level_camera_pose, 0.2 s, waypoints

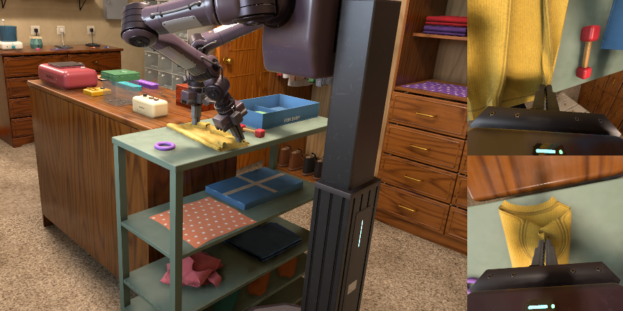R -121 430 1615, 0 100 0, 76 0 65, 3. L 42 437 1452, 39 87 31, 66 -50 56, 4. Base. Camera 1362, 2 33 94, 100 -5 0
R470608654500600500576500565003 L511609613539587531566450556004 B500500500

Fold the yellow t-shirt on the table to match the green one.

R470608654500600500576500565000 L511609613539587531566450556006
